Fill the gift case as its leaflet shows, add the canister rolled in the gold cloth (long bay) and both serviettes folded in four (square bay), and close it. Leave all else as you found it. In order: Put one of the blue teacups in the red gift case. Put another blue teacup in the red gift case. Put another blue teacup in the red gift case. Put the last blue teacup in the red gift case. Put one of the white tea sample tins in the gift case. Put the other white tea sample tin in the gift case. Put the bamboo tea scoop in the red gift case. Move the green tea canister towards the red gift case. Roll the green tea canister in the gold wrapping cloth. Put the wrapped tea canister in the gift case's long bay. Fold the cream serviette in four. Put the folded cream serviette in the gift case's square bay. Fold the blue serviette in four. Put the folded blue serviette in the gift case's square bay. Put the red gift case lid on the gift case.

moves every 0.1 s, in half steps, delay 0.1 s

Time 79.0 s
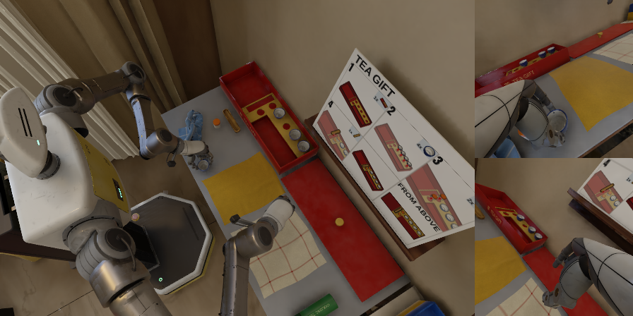C566 R520743306511599513564483575035t513516634i516586636m507547580r489543571e477678196 L448780364511597477409500459027t513482634i516424636m507453573r489456564e375735442

Lt501485498m500500497
Lt501485498m500499497r500499498
Lt501485498
Lt501485498m500499498r500499499
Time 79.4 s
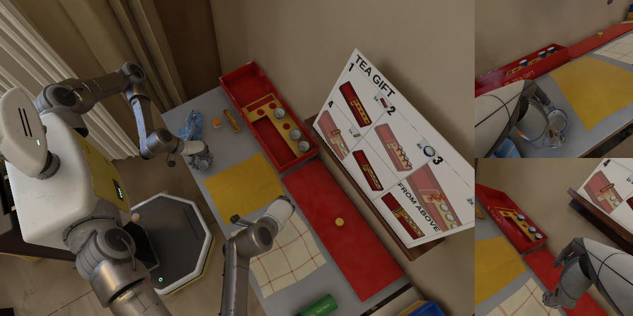C566 R520743306511599513564483575035t513516634i516586636m507547580r489543571e477678196 L448780364511597477409500459027t513482634i516424636m507452569r489455561e375735442

Lt501485498m500499499r500498499
Lt501485498
L499496502t501485498
L501480503t501485498e511486509
L503460504t501486498e518478512
L506438506t501486498e526472515
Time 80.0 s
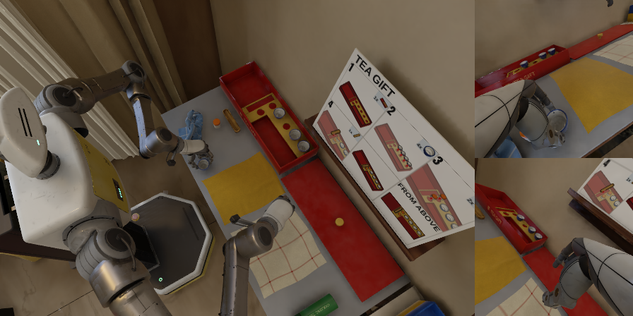C566 R520743306511599513564483575035t513516634i516586636m507547580r489543571e477678196 L449777364511597477409500459028t513482634i516424636m507451568r489453560e376734443

L509424508t501485498e532466516
L509434508t501485498e532468513
L510448506t501485498e514496499
L513454498t501485498e482570454
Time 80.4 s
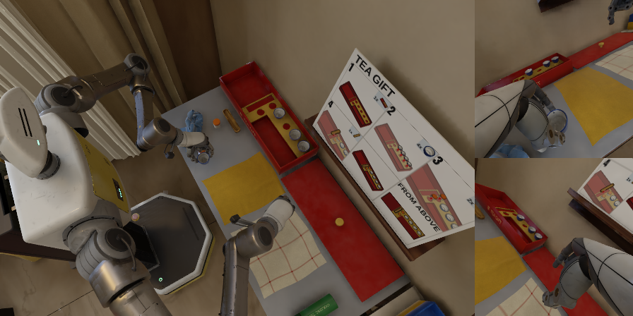C566 R520743306511599513564483575035t513516634i516586636m507547580r489543571e477678196 L451763366511597477409500459028t513482634i516424636m507451568r489453560e382728445

L518460505500496500500t501485498e451638395
L535478527500484500500t501485498e472610402
L558494539501474498500t501486498
L573500541501470498500t501486498
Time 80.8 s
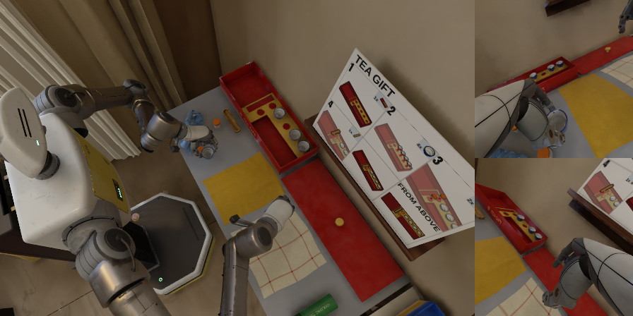C566 R520743306511598513564483575035t513516634i516586636m507547580r489543571e477678196 L458757369512596476412499453028t513482634i516424636m507451568r489453560e377746430

L578500541501470498500t501485498
L576500540501470498500t501485498e551492483
L574498539501470498500t501485498e553488484
L574498539503470499500t501486498e554488482
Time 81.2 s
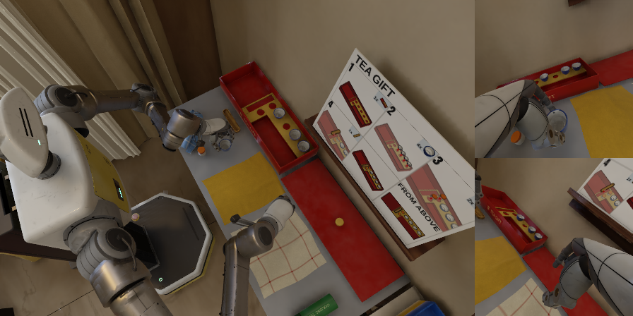C566 R520743306511599513564483575035t513516634i516586636m507547580r489543571e477678196 L475757378516596479424499435028t513482634i516424636m507451568r489453560e386747426

L574500539503472499500t501486498e553488479
L576500540501472498500t501485498e553486479
L576500540501470498500t501485498e554482477
L576498540502470497500t501485498e558480475
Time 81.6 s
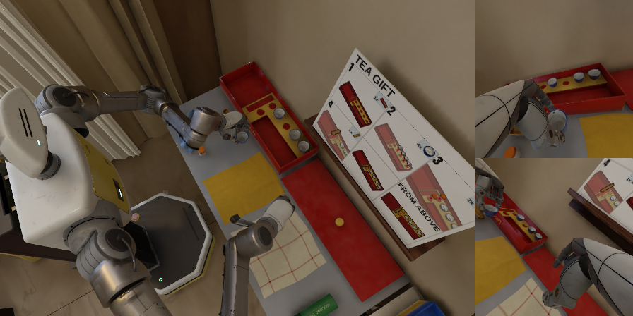C566 R520743306511599513564483575035t513516634i516586636m507547580r489543571e477678196 L491757386519597483439498421028t513482634i516424636m507451568r489453560e397744421

L577498539502472497500t500486498e558476475
L576498540501472498500t500486498e559474473
L574498539501472498500t500485498e558470470
L575504538502476497500t500485498e557468472
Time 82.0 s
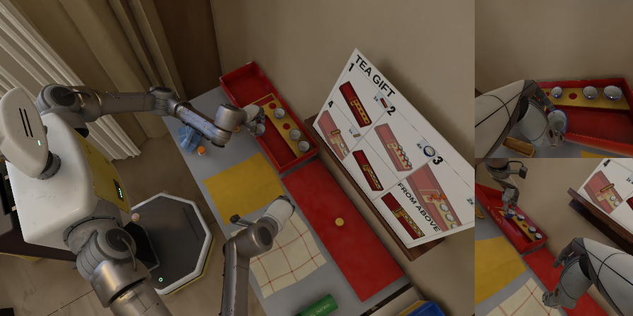C566 R520743306511599513564483575035t513516634i516586636m507547580r489543571e477678196 L508757394522597488457498410028t513482634i516424636m507451568r489453560e409739416

L577508539502482497500t500485498e554464473
L575510538501486498500t500485498e551462474
L574514537501490498500t500486498e552460472
L568526534502490497500t500486498e547464469
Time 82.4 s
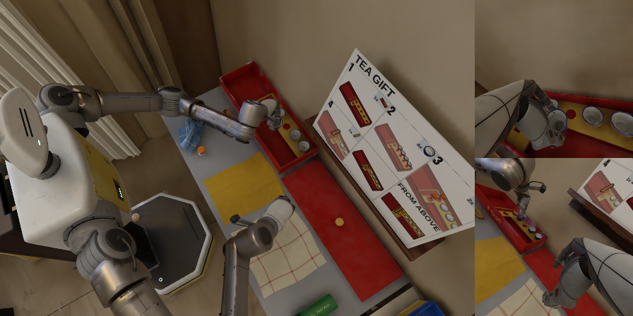C566 R520743306511599513564483575035t513516634i516586636m507547580r489543571e477678196 L525760402523597490468498405028t513482634i516424636m507451568r489453560e421731410

L557534530502492497500t500485498
L531538518502496497500t500485498
L509536508t500485498
L498522503t500485498
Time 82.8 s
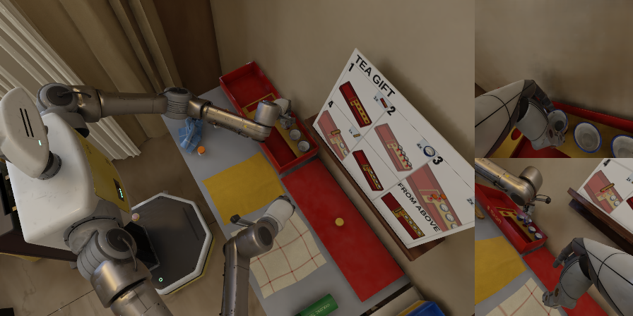C566 R520743306511599513564483575035t513516634i516586636m507547580r489543571e477678196 L536768407524597492473499404028t513482634i516424636m507451568r489453560e429726404

Lt500485498
Lt500485498
Lt500485498
Lt500485498
L497500501t500485498
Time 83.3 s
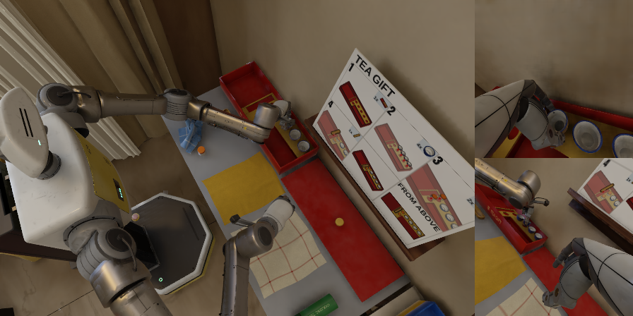C566 R520743306511599513564483575035t513516634i516586636m507547580r489543571e477678196 L536769407525597492473500404028t513482634i516424636m507451568r489453560e428727404

L497502501t500485498
L496502500t500485498
L496502500t500485498
L497502501t500485498
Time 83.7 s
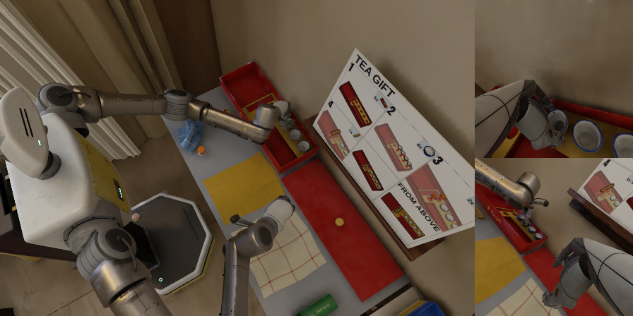C566 R520743306511599513564483575035t513516634i516586636m507547580r489543571e477678196 L536770407525597492473500404028t513482634i516424636m507451568r489453560e428727403

L497502501t500485498
L497502501t500485497
Lt500485497
L497502501t500486498
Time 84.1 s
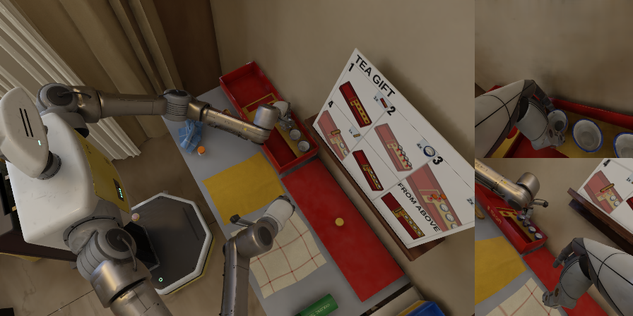C566 R520743306511599513564483575035t513516634i516586636m507547580r489543571e477678196 L536771407525597493473500404027t513481634i516424636m507451568r489453560e428727403

Lt500486498
L497502498t500486498
L497502498t500485498
Lt500485498
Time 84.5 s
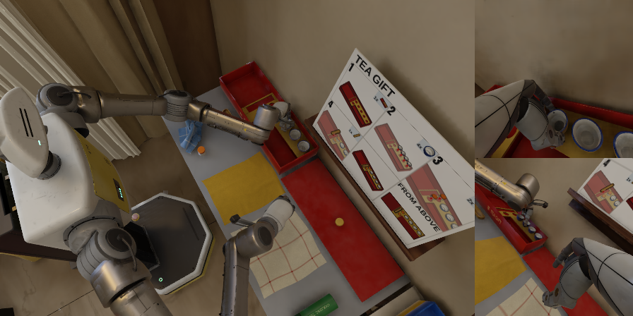C566 R520743306511599513564483575035t513516634i516586636m507547580r489543571e477678196 L536772407525597493473500404028t513482634i516424636m507451568r489453560e428728403

Lt500485498
L497498501t500486498
Lt500486498
Lt499490499i501510498
Lt500497500i500503500
Lt500501500i500499500
hold
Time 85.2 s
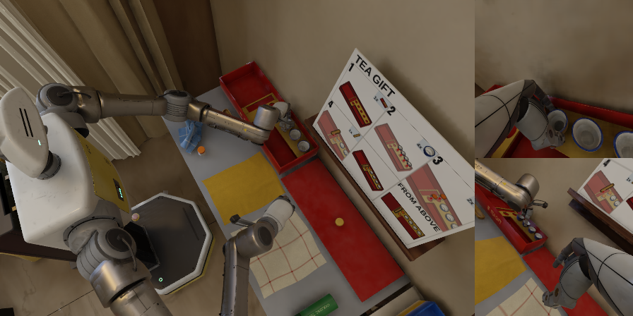C566 R520743306511599513564483575035t513516634i516586636m507547580r489543571e477678196 L536772407525597493473500404029t513482634i516423636m507451568r489453560e428728403

Li500499500
Lt500501500
Lt499503500i500497500
Lt499504499i500493499m500501504r500502504
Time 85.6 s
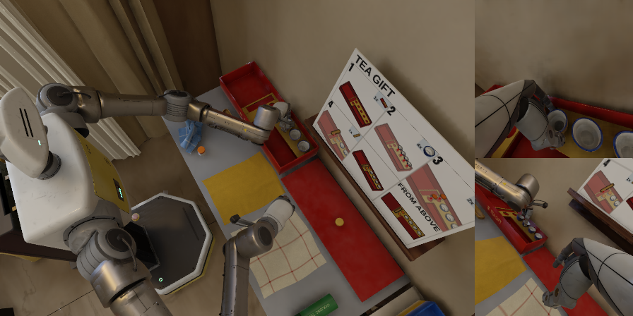C566 R520743306511599513564483575035t513516634i516586636m507547580r489543571e477678196 L536772407525597493473500404031t513484634i516421636m507451568r489453560e428728403

Lt500502500i500494500m500502507r500501505
Lt500499500i500497500m500502508r500501506
Lt500497500m500500507r500501506
Lt500497500m500499505r500501505
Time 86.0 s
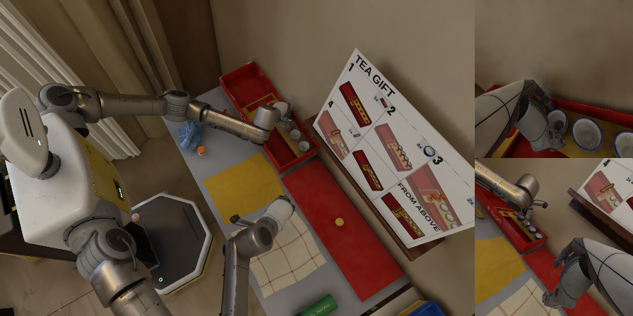C566 R520743306511599513564483575035t513516634i516586636m507547580r489543571e477678196 L536772407525597492473500404035t513485634i516415636m507454576r489455566e428728403

Lr500502504
Lt500499500m500500502
Lt500499500
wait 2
L497482501
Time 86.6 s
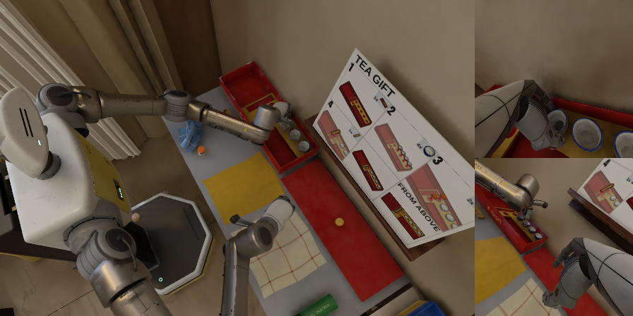C566 R520743306511599513564483575035t513516634i516586636m507547580r489543571e477678196 L536772407525597493473500404033t513483634i516415636m507453580r489457571e428728403

L493464501
L479450500500502500500
L463446500500504500500
L444458501500506500500e468512541
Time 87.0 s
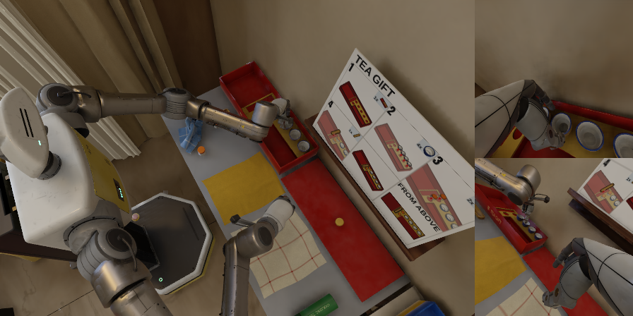C566 R520743306511599513564483575035t513516634i516586636m507547580r489543571e477678196 L533765407525596492472500404032t513483634i516415636m507453580r489457571e427727405

L429476499500508500500
L420486499499510502500
L420488499501512503500
L421490502501512503500
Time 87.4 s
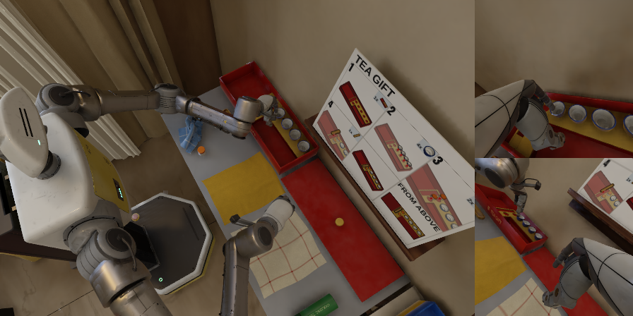C566 R520743306511599513564483575035t513516634i516586636m507547580r489543571e477678196 L519759407525596491466500406032t513483634i516415636m507453580r489457571e417733414

L422492504501512503500e445520538
L421498511500514504500e441516540
L422504516502516505500e438514541
L421506518502516505500e435512539
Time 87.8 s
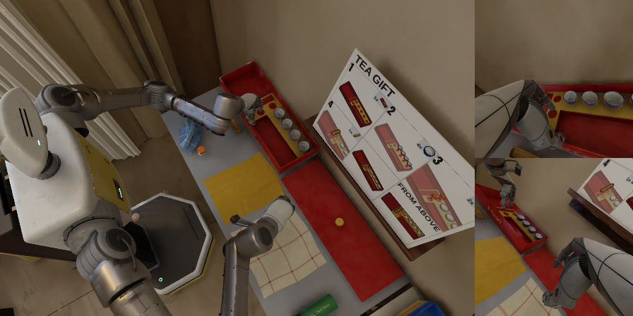C566 R520743306511599513564483575035t513516634i516586636m507547580r489543571e477678196 L500758409522597490455501411032t513483634i516415636m507453580r489457571e400739425

L421506518502516505500e433510538
L423506519502516505500e431506537
L423508519502516505500e429504536
L423508519502516505500e426500534
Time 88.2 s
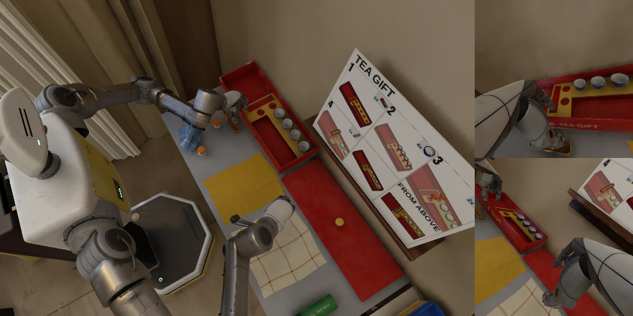C566 R520743306511598513564483575035t513516634i516586636m507547580r489543571e477678196 L484760412518598489445501416032t513483634i516415636m507453580r489457571e385741433

L421508518502516505500e424496533
L424510517502516505500
L428518515501514503500
L438536509501508503500
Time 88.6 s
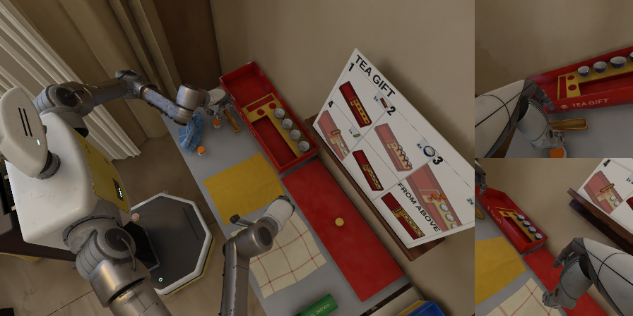C566 R520743306511598513564483575035t513516634i516586636m507547580r489543571e477678196 L470762415514598489437501423032t513483634i516415636m507453580r489457571e372740438

L449552501
L463550496
L477536496
L488520498
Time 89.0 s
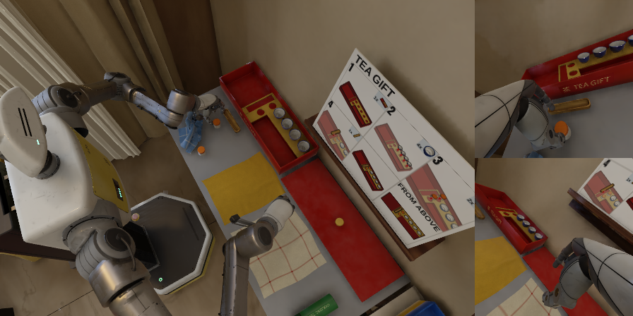C566 R520743306511599513564483575035t513516634i516586636m507547580r489543571e477678196 L460772416513599489435500424032t513483634i516415636m507453580r489457571e359743438

L494506499
hold
hold
L499504502t500499500i500503500
L499512502i500502500e498498503
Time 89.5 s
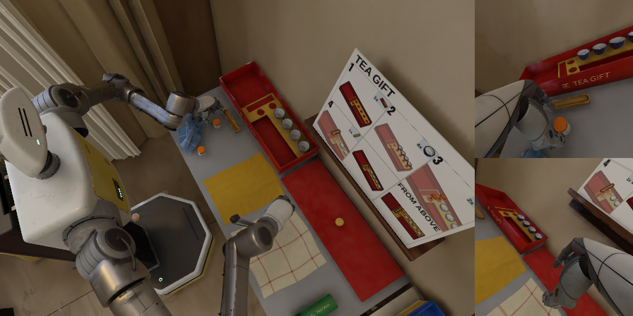C566 R520743306511599513564483575035t513516634i516586636m507547580r489543571e477678196 L459773415513599489435500424032t513483634i516415636m507453580r489457571e357744437

L499522502t500495499i500506499m500500499r500500499
L499526502t500499500i500502500m499500500r500500501
L497524501498500499500i500502500r500500501
L497518501t500500501i500499500m500500501
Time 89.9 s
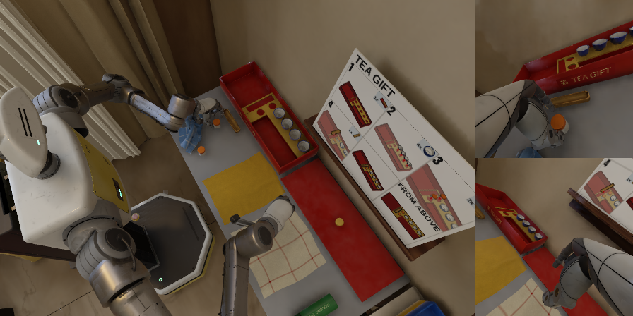C566 R520743306511599513564483575035t513516634i516586636m507547580r489543571e477678196 L460778416513599489435500424028t514480634i516420635m506453580r489457571e356744437

Lt500499500
hold
L498498499
hold
Lt500499500i500502500
Lt501495500i500505500
hold
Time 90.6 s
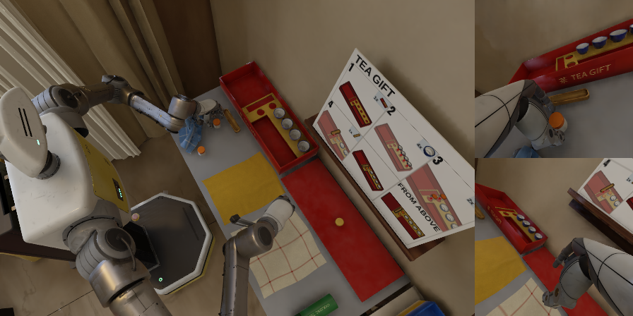C566 R520743306511599513564483575035t513516634i516586636m507547580r489543571e477678196 L460780416513598488435500424027t514480634i516419635m507453580r489457572e355745436

Li500505500
Lt501496500i500505500
Li500505500
Lt501496500i500505500
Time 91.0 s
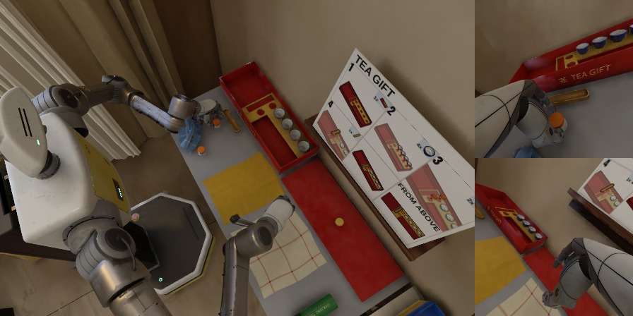C566 R520743306511599513564483575035t513516634i516586636m507547580r489543571e477678196 L460780416513598488435500424019t514474634i516425635m507453580r489457572e355745436

Lt501496500i500505500
Lt500498499i500503499r500500499
Lt500493499i501508498m500500497r500499498
Lt501488497i502512496r500500497
Lt501487497m500500496r500500497
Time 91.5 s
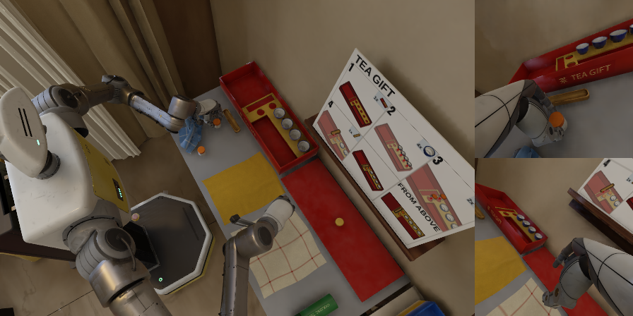C566 R520743306511599513564483575035t513516634i516586636m507547580r489543571e477678196 L460780416513598488435500424016t515473634i516429635m507453580r489457571e355745436

Lt501486497i501512497m500500497r500500497
Lt501487497m500500497r500500497
Lt501487497m500500497r500500497
Lt501487497i502513497m500500497r500500497
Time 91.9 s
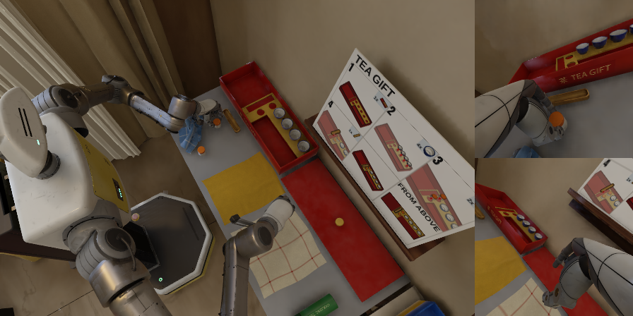C566 R520743306511599513564483575035t513516634i516586636m507547580r489543571e477678196 L460780416513598488435500424014t515471634i516429635m507453575r489456567e355745436

Lt501487497m500500497r500499497
Lt501487497m500500497r500499497
Lt501487497m500500497r500499497
Lt501487497m500500497r500499498
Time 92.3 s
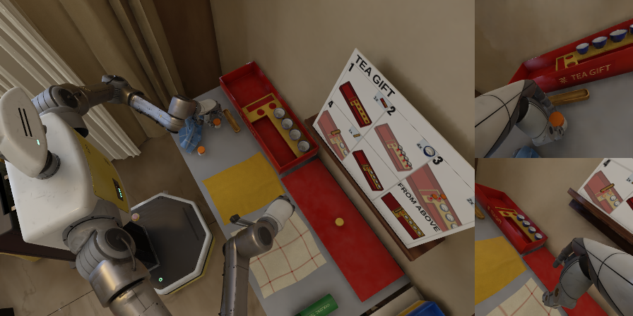C566 R520743306511599513564483575035t513516634i516586636m507547580r489543571e477678196 L460780416513598488435500424014t515471634i517429636m507453571r489456563e355745436

Lt501487497m500499498
Lt501487497m500499498r500498499
Lt501487497m500499499
Lt501487497
Lt501487497
L497496501t501487497
L499484502t501487497
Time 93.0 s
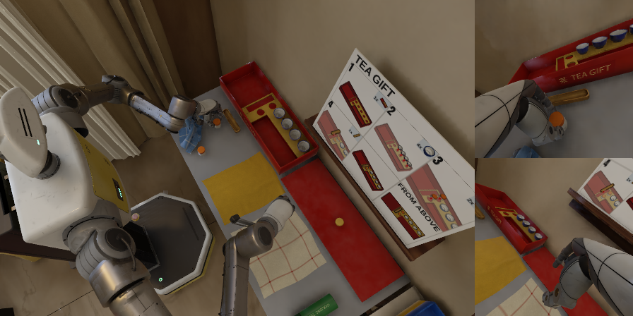C566 R520743306511599513564483575035t513516634i516586636m507547580r489543571e477678196 L460780416513598488435500424015t515471634i516429636m507452568r489453560e355745436

L502466501t501487497
L503446502t501487497
L504430505t501487497e528476523
L506424506t501487497e534470526
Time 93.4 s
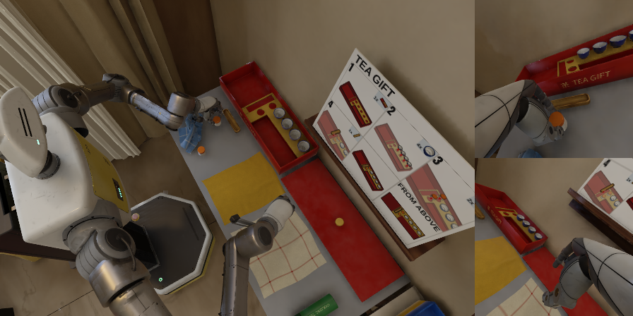C566 R520743306511599513564483575035t513516634i516586636m507547580r489543571e477678196 L460774416513598488435500424015t515471634i516429636m507452568r489453560e357743438

L513428505t501487497
L535448508500494500500t501487497
L555472512500488500500t501487497
L567488515500484500500t501487497
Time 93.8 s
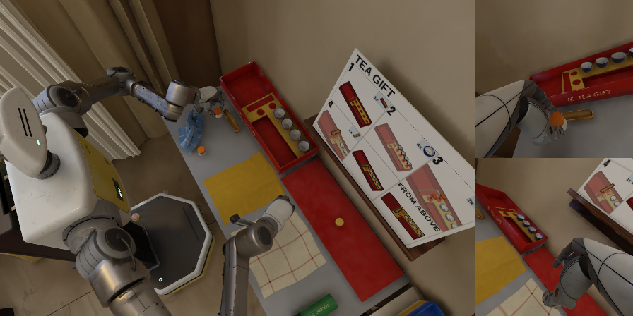C566 R520743306511599513564483575035t513516634i516586636m507547580r489543571e477678196 L464760417514598488436500423015t515471634i517429636m507452568r489453560e365739441

L573496513500484500500t501487497
L573498513502484501500t501487497e576490483
L570498514503482499500t500487497e574486482
L570498514501482498500t500487497
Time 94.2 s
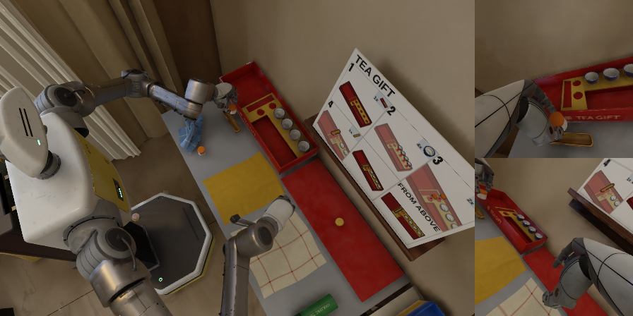C566 R520743306511599513564483575035t513516634i516586636m507547580r489543571e477678196 L480758421514599490446499416015t515471634i517429636m507452568r489453560e382738437

L572498515501484498500t500487497
L571498517501484498500t500487497
L571500517501484498500t500487497
L571504521501486498500t500487497
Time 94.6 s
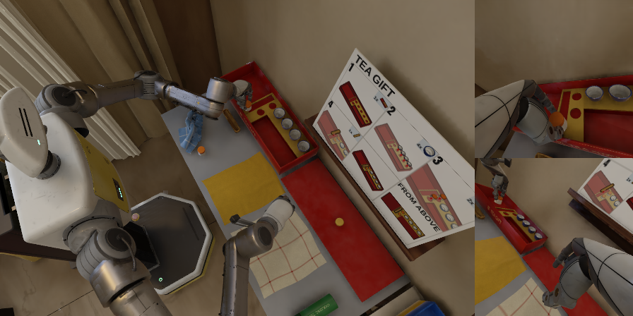C566 R520743306511599513564483575035t513516634i516586636m507547580r489543571e477678196 L496758424515599492457499410015t515471634i517429636m507452568r489453560e397735432

L568508526502490497500t500487497e555474480
L566510530502492497500t500487497e551472483
L563514531501494498500t500487497e551472478
L554526526501494498500t500487497
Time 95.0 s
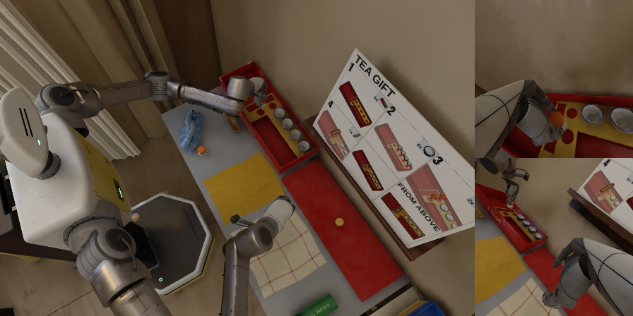C566 R520743306511599513564483575035t513516634i516586636m507547580r489543571e477678196 L512760429516599493464499407015t515471634i517429636m507452568r489453560e409729427

L544536520t500487497
L523540513502498497500t500487497
L506536506t500487497
L496524503t500487497
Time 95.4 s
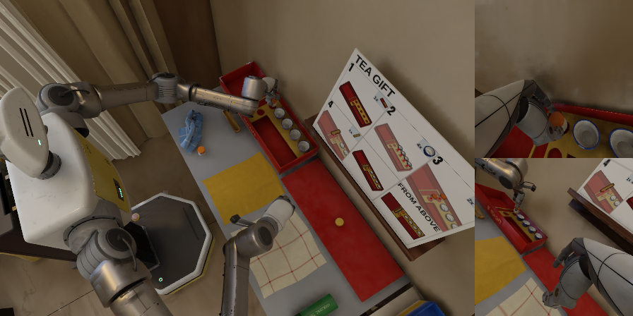C566 R520743306511599513564483575035t513516634i516586636m507547580r489543571e477678196 L522767433516599494467499406015t515471634i517429636m507452568r489453560e416727422

Lt500487497
Lt500487497
Lt500487497
Lt500487497
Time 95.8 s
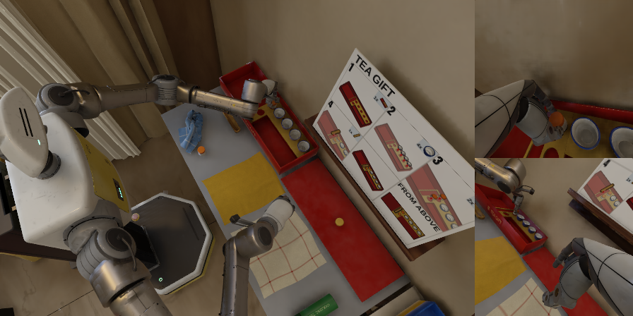C566 R520743306511599513564483575035t513516634i516586636m507547580r489543571e477678196 L522770433517598494467500406015t515471634i517429636m507452568r489453560e416728421

L496500503t500487497
L495502504t500487497
L496504503t500487497
L497504501t500487497
L497502501t500487497
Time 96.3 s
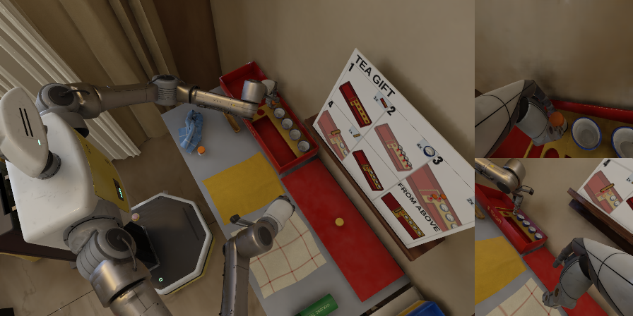C566 R520743306511599513564483575035t513516634i516586636m507547580r489543571e477678196 L522771434517598494467500405015t515471634i517429636m507452568r489453560e416728421

L497502501t500487497
L497504501t500487497
L497504501t500487497
L497502501t500487497
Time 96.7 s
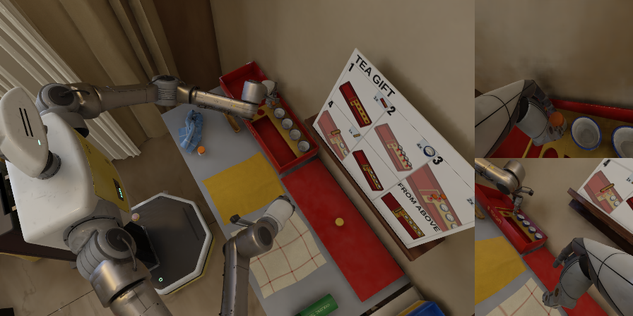C566 R520743306511599513564483575035t513516634i516586636m507547580r489543571e477678196 L522772434517598495467500405015t515471634i517429636m507452568r489453560e415729421

L497502501t500487497
Lt500487497
Lt500487497
Lt500487497
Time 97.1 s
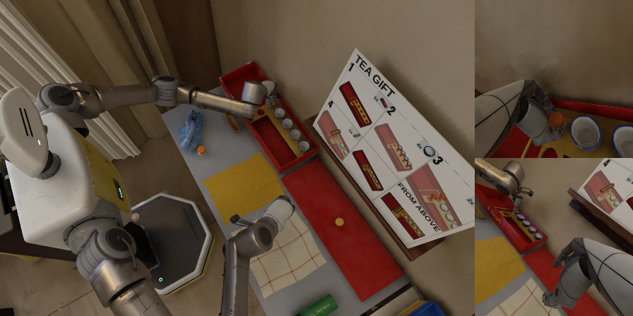C566 R520743306511599513564483575035t513516634i516586636m507547580r489543571e477678196 L522773434517598494467500406015t515471634i517429636m507452568r489453560e415729421

Lt500487497
Lt500490498i502510498
Lt500497499i501503499
Lt500501500i499500500
Li499499500
Lt500501500
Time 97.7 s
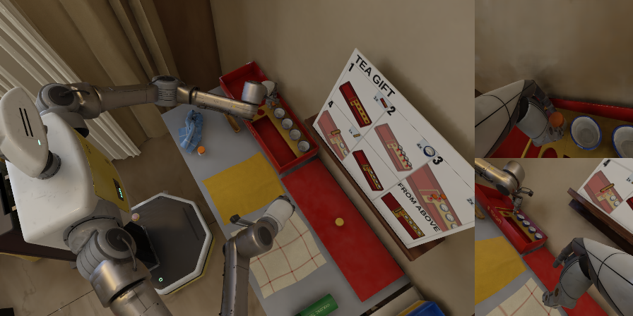C566 R520743306511599513564483575035t513516634i516586636m507547580r489543571e477678196 L522773434517598494467500406017t515473634i516428636m507452568r489453560e415729421

Li501499500
Lt500503500i501497500
Lt499504500i500495500m500501504r500501503
Lt500503500m500501506r500503506
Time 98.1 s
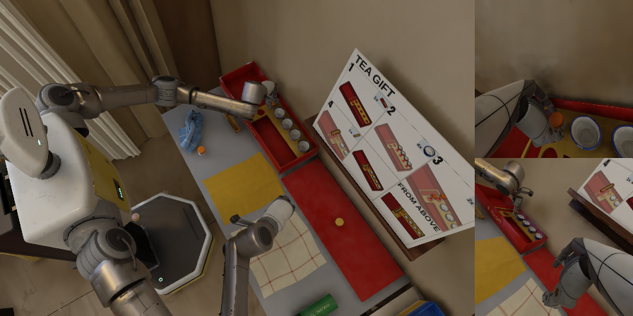C566 R520743306511599513564483575035t513516634i516586636m507547580r489543571e477678196 L522773434517598494467500406020t514475634i517425636m507452568r489453560e415729421

Lt500501500m500500506r500503507
Lm500500507r500502507
Lm500500506
Lr500500503
